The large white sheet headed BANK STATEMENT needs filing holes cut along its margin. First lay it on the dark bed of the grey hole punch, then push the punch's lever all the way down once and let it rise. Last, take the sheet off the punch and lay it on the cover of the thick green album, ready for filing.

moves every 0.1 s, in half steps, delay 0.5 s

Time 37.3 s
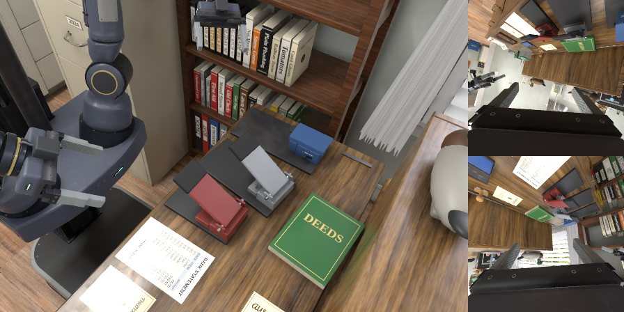C550 R446639351579559519474504597110e323596355 L499642456514537408597515521110e426586483

hold
R498504500 L498502500
R498514500e500514500 L498514500e500514500
R500526500e500530500 L500528500e500530500
R500538500e500540500 L500538500e500540500
R500548500e500540500 L498546500e504542500
R498548500e500540500 L498548500e504540500
R498542500e500540500 L500544500e502540500
R498538500e500540500 L500538500e500540500
R498538500e500540500 L498536500e500540500
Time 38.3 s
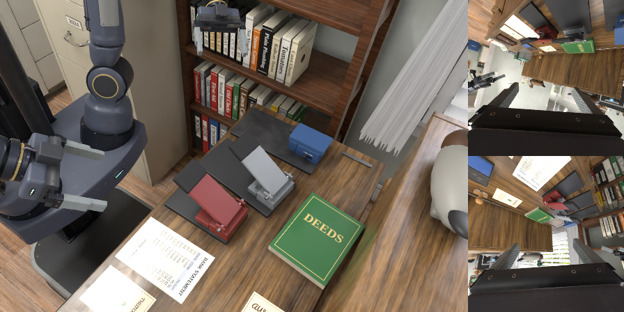C550 R446645351579559519474504597110e324601355 L499648456514537408597515521110e427592483

R498538500e500540500 L498538500e498540500
R500542500e500540500 L498542500e500542500
R500540500e500542500 L500540500e500542500
R498540500e500542500 L500540500e500542500
R498540500e500542500 L498538500e500542500
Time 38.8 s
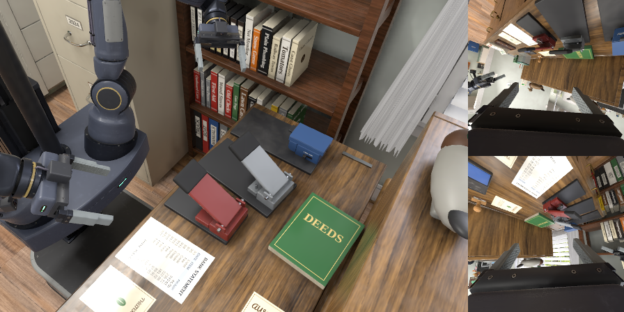C550 R446657351579559519474504597110e324612355 L499660456514537408597515521110e427603483

R500538500e500540500 L498536500e498540500
R500532500e500542500 L500530500e494540500
R498518500e498532502 L500518500e494532500
R498504500
hold
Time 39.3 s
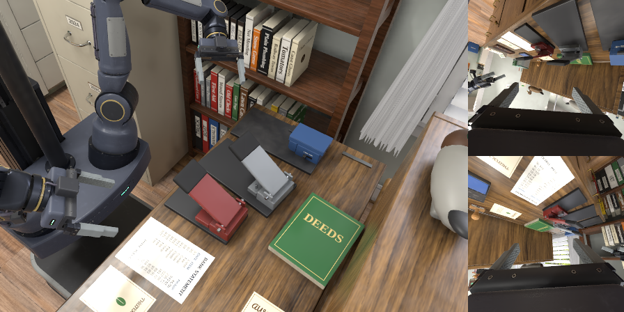C550 R446669351579559519474504597110e324624355 L499671456514537408597515521110e427614483

hold
hold
hold
R504510502490488501460 L492508477497494490460
R508520505478476500460 L484514453492490475460
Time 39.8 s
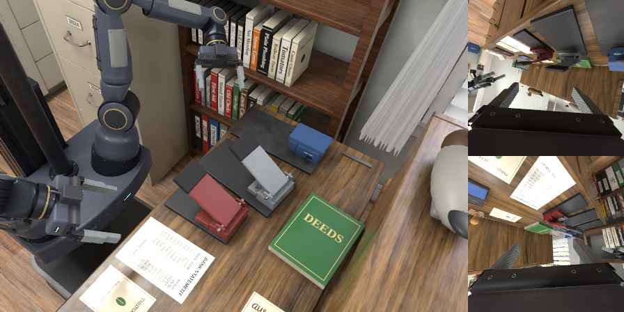C550 R446673351579559519474504597110e323630355 L499676456514537408597514521110e426620483

R509528507470466502460 L471512432487490463460
R511532507466460501460 L462506421485494457500
R514536505462456503460 L455498414484502453500
R514536503460456503462 L449492414482510450460
R514536503460458503500 L444490417482516452460
R514536501462458503500 L440488421484520455463
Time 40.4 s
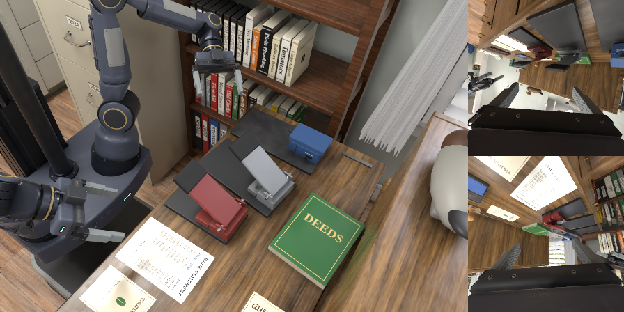C550 R447676351576561521463514592093e327628353 L497678449523530408597504525110e418620483

R514534501462456503500 L436490421482524454500
R514534501462458503500 L434492423481526456500
R514534501459458505500 L430496424483528459500
R514534501459458505500 L426500426483528461500
R516534501462458503500 L423508428483530461500
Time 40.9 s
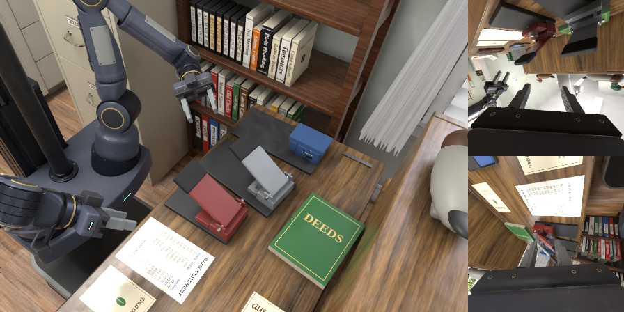C550 R451686353564573526430541559033e340624351 L484677426524503403591465521048e413622487

R516532501462458503500 L421516430483532461500
R516534501461456505500 L419530429483532461500
R514534501463458505500 L419542435485530461500
R514532501462456503500 L421556440487528461500
R514530501462456503500 L426570446491524461500
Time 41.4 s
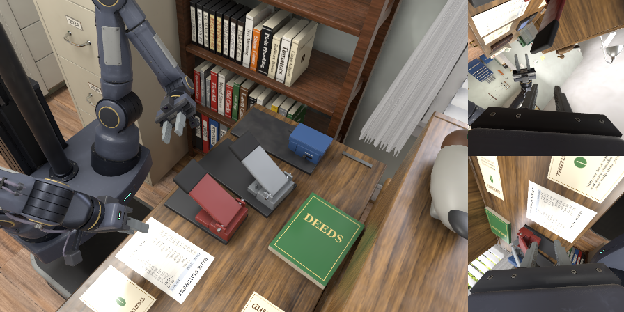C550 R455696353551584520414550508033e353621351 L464676404496482402575434509033e433621484

R514530501462458503500 L441584457495514463500
R514530499462456503500 L453598466499506464500
R512528499464456503500 L471606482503496464500
R512528499464456503500 L487610493505488464500
R512524501466462501500 L502598502507482466500
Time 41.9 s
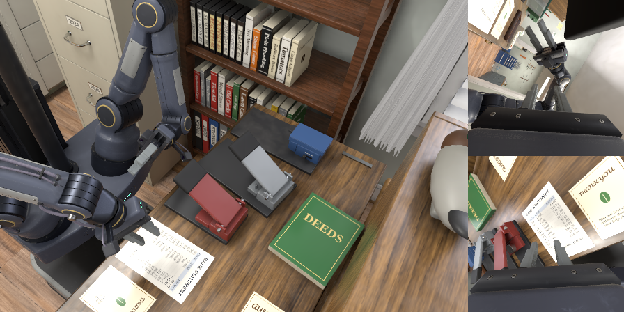C550 R460705353542591507420540455033e365619352 L443687386462476411548412503033e464629462

R510520501472468502500e524498520 L509578509506480470500
R506514500478474500500 L511558511506482478500
R504510498484482501500 L511542509505486484500
R502504498492492501500 L506522504503492490500
R500502500496496500500
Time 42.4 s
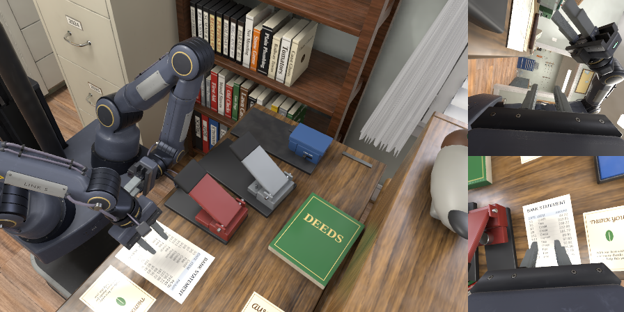C550 R464713352539592491447514416033e374619355 L434715380457491410516401503033e484648442

L500500500
hold
hold
hold
R498498500 L498498502
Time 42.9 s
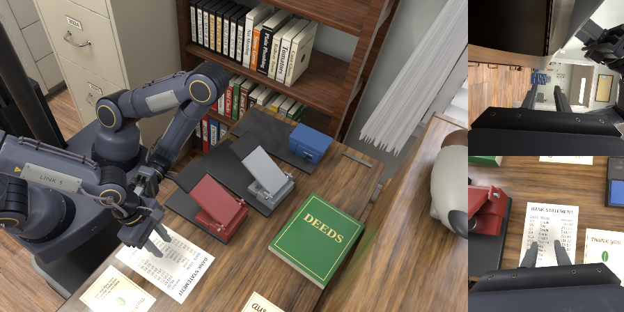C550 R466716352540590484463500407033e378619358 L437727382468500405500400500033e490657439

hold
R498498502 L498498500
R498498502
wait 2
R498520500 L498500494
R498540498 L497500488
R498548496 L497500488
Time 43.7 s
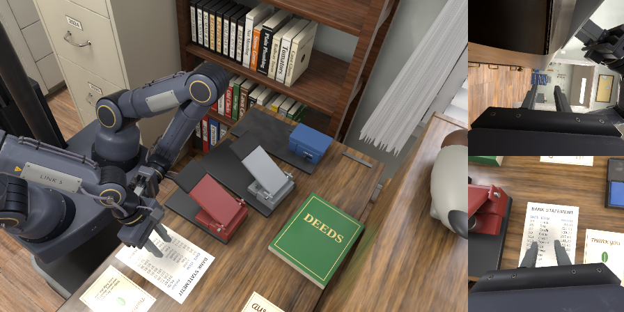C550 R466716352541590484463500407033e377619358 L437727382468500405500400500033e490656439

R494544500 L497500488
R483526509 L497500486
R468512520 L497500488
R460512523 L498502494
R456512525
R456512523
